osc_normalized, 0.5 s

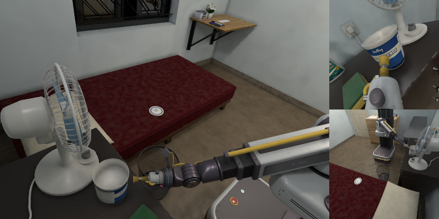R 450 588 386, 56 83 -3, 80 -55 -23, 40. Camera 168 816 975, 52 -59 -62, -67 -73 14

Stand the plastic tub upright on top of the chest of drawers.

[-0.101, -0.154, 0.110, -0.334, 0.233, -0.002, -1.00]
